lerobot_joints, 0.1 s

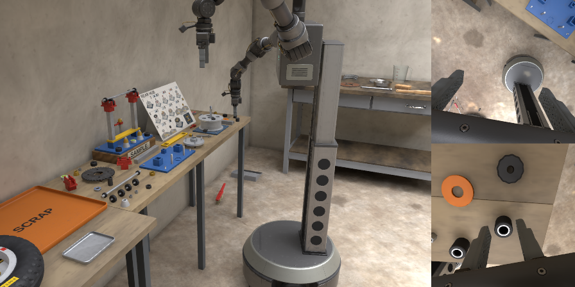R joints 59 65 -113 62 -39 9 96, 373 -652 30, 0 0 -100, -2 -100 0, 38. L joints -27 139 39 112 -71 39 147, 450 373 541, 0 0 -100, 0 -100 0, 110. Torso joints 908. Base. Camera 241 1953 785, 10 -93 -35, -99 -10 0
{"right_j1.pos": 59.5, "right_j2.pos": 65.2, "right_j3.pos": -112.6, "right_j4.pos": 62.4, "right_j5.pos": -38.8, "right_j6.pos": 9.4, "right_j7.pos": 95.7, "right_grip.pos": 34, "left_j1.pos": -27.3, "left_j2.pos": 139.3, "left_j3.pos": 38.7, "left_j4.pos": 111.8, "left_j5.pos": -71.5, "left_j6.pos": 38.8, "left_j7.pos": 146.6, "left_grip.pos": 100, "t1.pos": 907.5, "forward.pos": 0.0, "left.pos": 0.0, "turn_left.pos": 0.0}

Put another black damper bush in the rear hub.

{"right_j1.pos": 59.3, "right_j2.pos": 65.4, "right_j3.pos": -112.5, "right_j4.pos": 62.6, "right_j5.pos": -38.5, "right_j6.pos": 9.2, "right_j7.pos": 95.7, "right_grip.pos": 34, "left_j1.pos": -27.3, "left_j2.pos": 139.3, "left_j3.pos": 38.7, "left_j4.pos": 111.9, "left_j5.pos": -71.5, "left_j6.pos": 38.8, "left_j7.pos": 146.7, "left_grip.pos": 100, "t1.pos": 907.5, "forward.pos": 0.2, "left.pos": 0.0, "turn_left.pos": 0.0}
